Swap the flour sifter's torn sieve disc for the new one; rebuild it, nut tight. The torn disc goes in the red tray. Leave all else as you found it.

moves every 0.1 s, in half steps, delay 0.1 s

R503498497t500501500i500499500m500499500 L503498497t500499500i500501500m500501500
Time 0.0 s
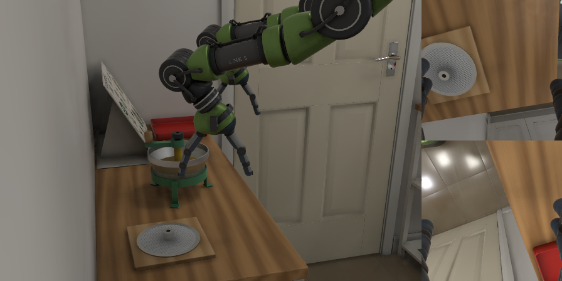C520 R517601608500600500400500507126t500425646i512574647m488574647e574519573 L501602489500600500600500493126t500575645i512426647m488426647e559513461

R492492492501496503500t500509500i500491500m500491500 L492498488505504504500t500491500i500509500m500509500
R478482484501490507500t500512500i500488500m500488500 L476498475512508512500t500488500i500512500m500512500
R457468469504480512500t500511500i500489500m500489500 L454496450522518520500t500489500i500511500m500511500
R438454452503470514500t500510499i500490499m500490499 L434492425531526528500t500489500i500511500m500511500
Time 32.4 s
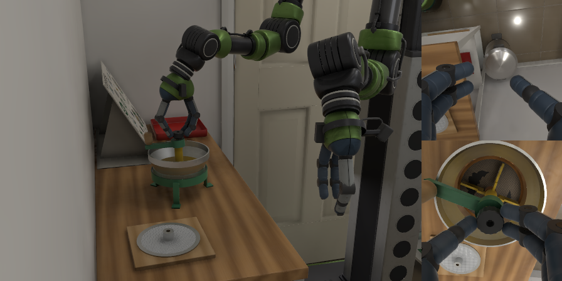C520 R477596540501600500593499538026t500475645i512518645m488519646e552543611 L551588425500600500503500400039t500529646i512472647m488473647e594552516

R499498502499632502500
R499498502499634502500t500501499
R499498502502634501500
R499496502502634501500
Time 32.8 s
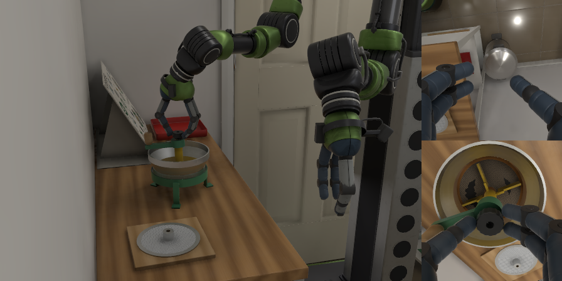C520 R477596540501600499593499463028t500475644i512519645m488520646e549538602 L551588425500600500503500400039t500529646i512472647m488473647e594552516

R501496503503634499500t500503501i500499501m500498500
R501496503503634499500t500502501
R502494505503610499500t500502501m500498501
R502494505502568501500t500499500i500501500m500501500
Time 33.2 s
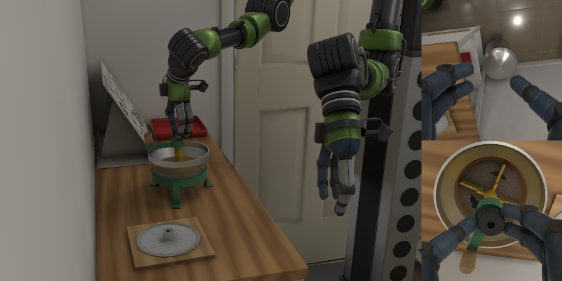C520 R477596539500600499540499409025t500476645i512519646m488519646e540525591 L551589425500600500503500400039t500529646i512472647m488473647e594552516

R504496506500530500500t500505499i500497499m500497499
Rt500509497i500493498m500493498
Rt500507497i500494498m500494498
Rt500504499i500496499
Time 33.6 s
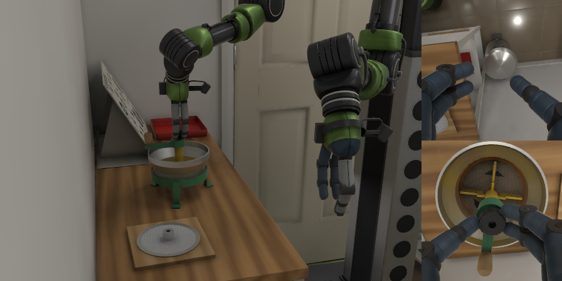C520 R477596540500600500520500402022t500479645i512518646m488519646e535518587 L551588425500600500503500400039t500529646i512472647m488473647e594552516

R501496503500492500500t500505498i500495498m500493498
R501496503500456500500t500507498i500494498
R501496503500414500500
R503496503500382500500t500507498
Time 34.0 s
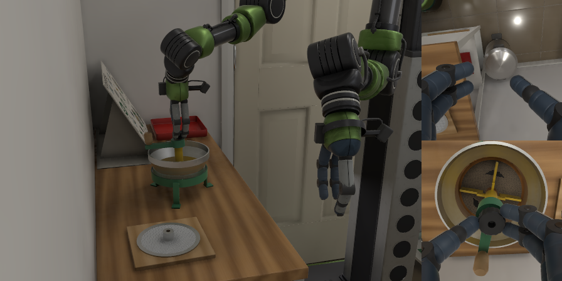C520 R477596539500600499533499405022t500479644i512517646m488518646e536519587 L551589425500600500503500400039t500529646i512472647m488473647e594552516

R503496503499370502500
R503496503499366502500
R504496502499366502500t500509497i500494498m500493497
R504496502499366502500t500510497i500493498m500492497
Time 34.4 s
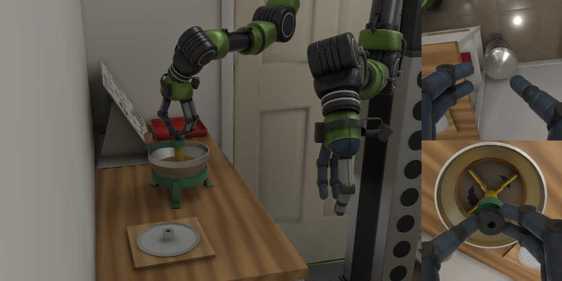C520 R477596540501600500588499453021t500478644i512517646m488517646e546533597 L551588426500600500503500400039t500529646i512472647m488473647e594552516

R504496502499366502500t500511497m500491497
R504496502497366501500
R502496501497372503500t500509497i500495498m500494498
R502496501497410503500t500503499i500499499m500498499
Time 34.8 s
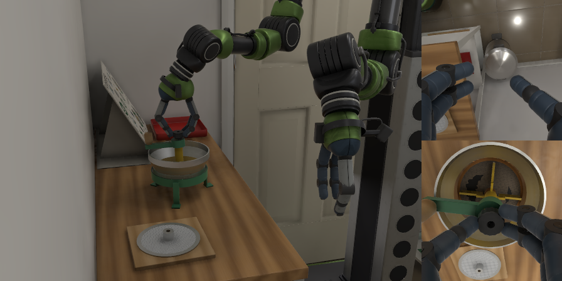C520 R477596540501600501596498529021t500478645i512516646m488517646e551541607 L551588425500600500503500400039t500529646i512472647m488473647e594552516

R502498501497460501500t500499500i500501500m500501500
R504498502498526499500t500498500i500502500m500503500
R504498502498580499500t500497500i500503500m500503500
R504498502498616499500
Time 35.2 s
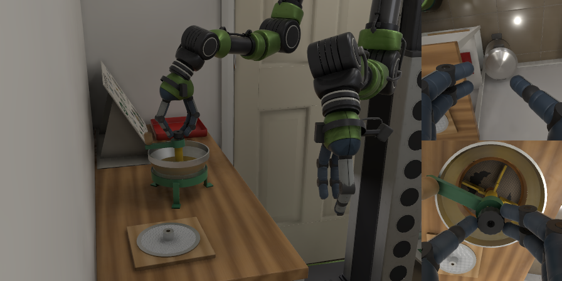C520 R477595540500600501589499546025t500476645i512518646m488519646e552543611 L551588426500600500503500400039t500529646i512472647m488473647e594552516

R502498501500630500500
R499498502500634500500
R499498502502634501500
R498498504502634501500
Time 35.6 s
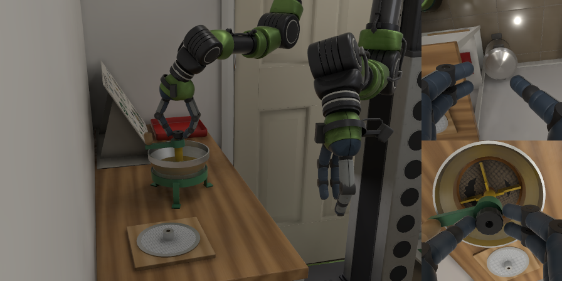C520 R477596539501600499596499473029t500474645i512520646m488521646e550539603 L551588425500600500503500400039t500529646i512472647m488473647e594552516

R501496503502634501500t500503501i500498501m500497501
R501496503502634501500t500504501
R503496503502626501500
R502496505503590499500t500501500m500499500
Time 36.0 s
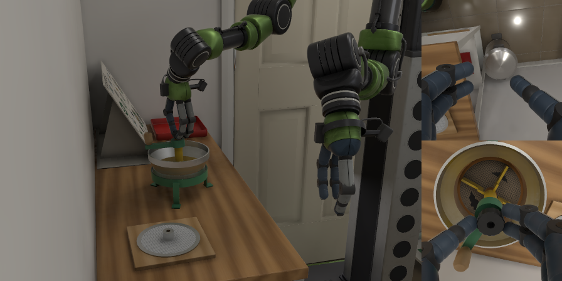C520 R477596539500600499549499413025t500476646i512519647m488519647e542527592 L551588425500600500503500400039t500529646i512472647m488473647e594552516

R502496505503540499500t500505498i500496499m500496499
R503496503500472500500t500510496i500493497m500493497
R503496503500418500500t500508497i500494498
R503496503498384499500t500509497i500493498m500492497
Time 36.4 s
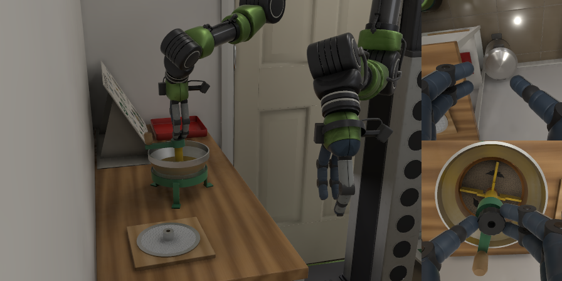C520 R477596539500600500533500406022t500478645i512517646m488517646e536519587 L551589425500600500503500400039t500529646i512472647m488473647e594552516

R503494503500370500500t500510497i500493498m500492498
R503496503499366502500t500511496i500492497m500491497
R503496503498364504500t500513496i500492497m500490497
R503496503498364504500
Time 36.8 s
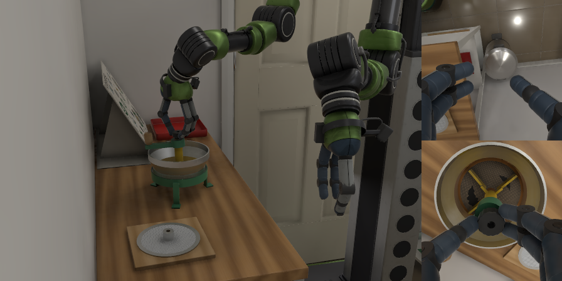C520 R477596540502600500588499453021t500478645i512516646m488517646e546533597 L551588425500600500503500400039t500529646i512472647m488473647e594552516

R504494502499364502500
R504496502497366501500
R502496501497374501500t500510497i500495498m500493497
R501496503497410503500t500503499i500498499m500498499
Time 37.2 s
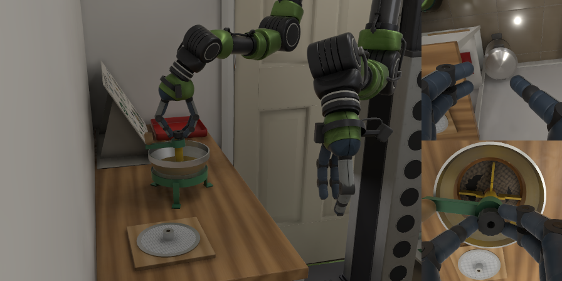C520 R477596539502600501596498529020t500478645i512515646m488516646e551541607 L551588425500600500503500400039t500529646i512472647m488473647e594552516

R501496503497458503500t500499500i500501500m500501500
R504496502497526501500t500498500i500502500m500502500
R504496502498580499500t500497500i500503500m500503500
R502498501500616500500t500497500i500504500m500504500
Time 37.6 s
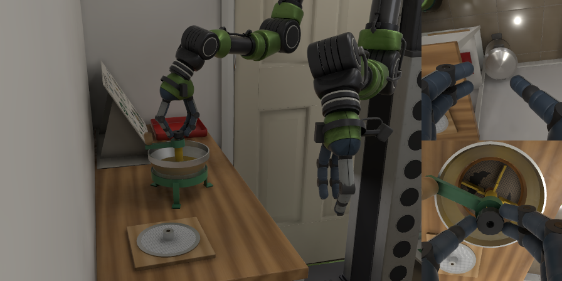C520 R477595540501600500589499545025t500475645i512517646m488518646e552543611 L551588426500600500503500400039t500529646i512472647m488473647e594552516

R499498502500630500500i500503500m500503500
R499498502501634503500
R499496502501634503500t500501500i500504500m500504500
R499496502502634501500t500502500
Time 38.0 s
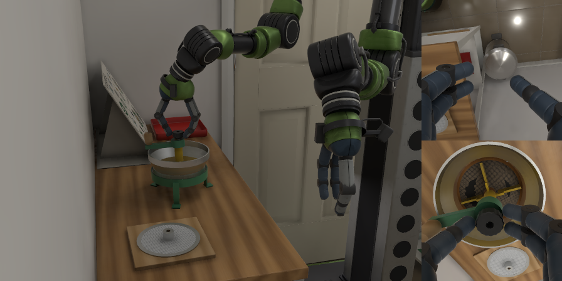C520 R477596540501600499596499473030t500473645i512520646m488521647e550539603 L551588425500600500503500400039t500529646i512472647m488473647e594552516

R501496503502634501500t500504500i500497501m500497500
R501496503502634501500t500505500i500497501
R503496503502626501500i500496500
R502494505503590499500t500501500i500499500m500499500
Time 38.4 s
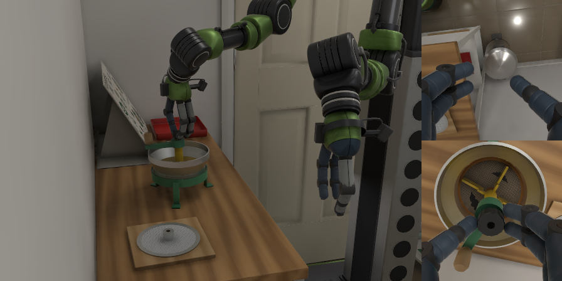C520 R477596539500600499549499413026t500477645i512520647m488520647e542527592 L551589425500600500503500400039t500529646i512472647m488473647e594552516

Rt500503499i500498499m500498499
R502496505t500508497i500494498m500495498
R503496503500504500500t500508497m500494498
R503496503t500505499i500496499m500496499
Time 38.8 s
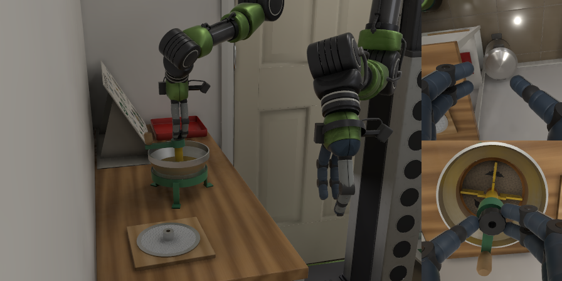C520 R477596540500600500521500402022t500479645i512518646m488519646e535517586 L551589425500600500503500400039t500529646i512472647m488473647e594552516

R503496503t500505499i500496499m500495499
Rt500506498m500494498
R501498503498476499500t500508498i500494499m500493498
R501498503497434501500i500494498
R503498503497396501500
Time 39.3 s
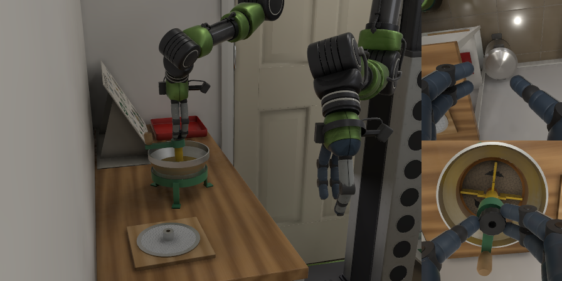C520 R477596540500600500523500403022t500479645i512518646m488518646e535517587 L551589425500600500503500400039t500529646i512472647m488473647e594552516

R503496503499374502500t500509497i500494498
R503496503499366502500t500510497i500493498m500493498
R502498501501366503500t500511496m500492497
R504498502498366504500t500512496i500492497m500491497
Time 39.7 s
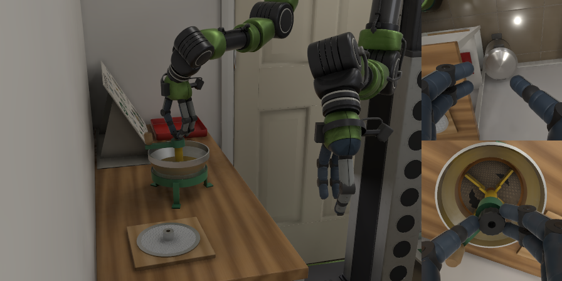C520 R477595540501600499577499437021t500479645i512517646m488518646e545532596 L551588426500600500503500400039t500529646i512472647m488473647e594552516

R504498502498366504500
R504496502497364503500
R504498502499364502500
R502496501497388503500t500506498i500496499m500496499
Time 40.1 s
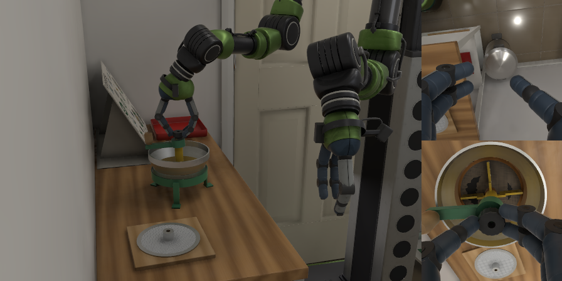C520 R477595540501600500600499510021t500479645i512516646m488517646e551541607 L551588425500600500503500400039t500529646i512472647m488473647e594552516

R501498503497432501500t500501500i500500501m500501500
R504498502497494501500t500499500i500502500m500502500
R506498502498556499500t500497500i500503500m500503500
R504500502498600499500t500497500i500503500m500503500
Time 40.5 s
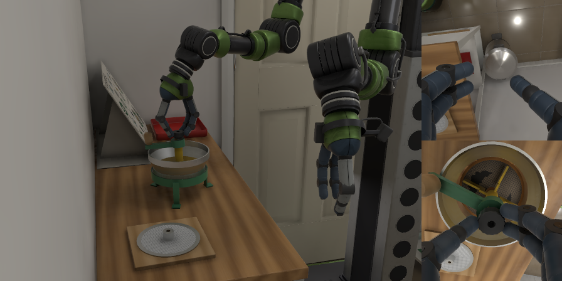C520 R477595540500600500585500553023t500477645i512517647m488519646e552543611 L551588426500600500503500400039t500529646i512472647m488473647e594552516

R502498501500624500500i500503500
R500498500500632500500
R499498502500634500500
R499498502502634501500
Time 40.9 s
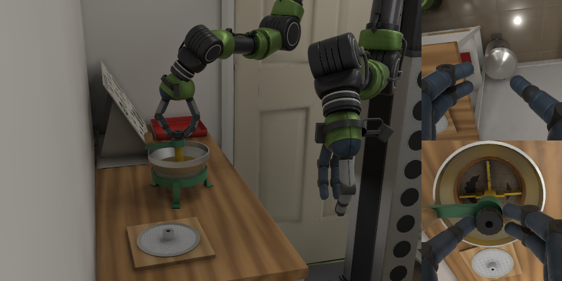C520 R478596539501600499600499493030t500474645i512520646m488521646e551540605 L551589425500600500503500400039t500529646i512472647m488473647e594552516

R500496504502634501500
R501496503502634501500t500505500i500497500m500497500
R501496503502634501500
R501496503503610499500t500505500m500497500
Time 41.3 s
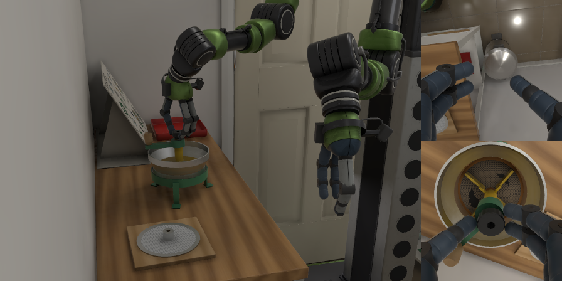C520 R477596539500600499566499424029t500475645i512521646m488521646e543529594 L551588425500600500503500400039t500529646i512472647m488473647e594552516

R502494505501568498500t500501499i500499500m500499500
R502496505501506498500t500505498i500498499m500498499
R503496503500444500500t500510496i500494498m500494498
R503498503500398500500i500493498m500493498
